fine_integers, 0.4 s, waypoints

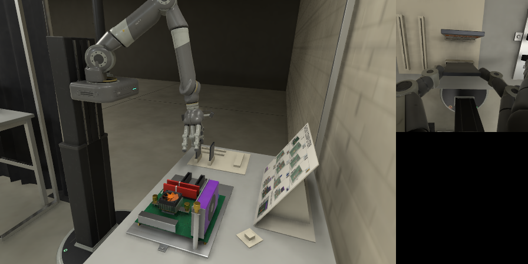R 509 115 101, 21 -5 -98, 2 -100 6, 64, tips 0 -46 176, 30 118 163, 0 42 178, -30 116 165. Base. Camera 856 -947 566, -29 89 -34, 94 33 3
50924,11489,10111,30683,333,3245,6437,0,-4553,17560,3034,11765,16291,0,4214,17775,-3034,11550,16474,0,0,0

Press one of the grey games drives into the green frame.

50936,11505,10298,30681,335,3247,4970,0,-3075,17273,3034,10483,17136,0,2025,17286,-3034,10398,17196,-14,0,-4
